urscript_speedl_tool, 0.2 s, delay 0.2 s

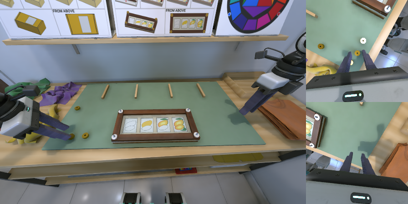R 393 326 271, 0 100 -1, 95 1 32, 34. L -359 384 203, 20 97 14, 61 -1 -79, 43. Base. Head 0 46. Camera 443, 0 72 70, 100 0 0

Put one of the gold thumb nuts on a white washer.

speedl(in_tool([0.000, 0.000, 0.000, 0.00, 0.00, 0.00]), a=5) # right
rq_move(187) # right
speedl(in_tool([-0.004, 0.000, 0.015, 0.00, 0.00, 0.00]), a=5) # left
rq_move(170) # left
set_base([0.000, 0.000, 0.00])
set_head([0.00, 0.00])
